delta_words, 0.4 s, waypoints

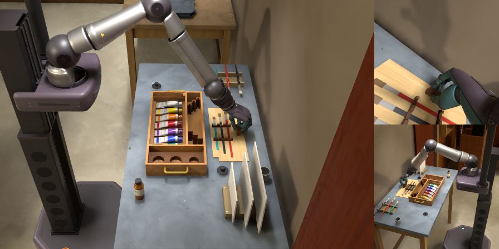R 230 1074 1174, 0 100 0, 100 0 2, 10, tips 15 35 124, 24 60 126, 6 61 125, -10 40 61, -21 40 55. Base. Camera 1108, 1 67 74, 100 -2 0

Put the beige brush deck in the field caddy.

R left 1 up 9 tipaway 0 close 10t503526489i498486495m499489495r500501496l500500497 B500500500
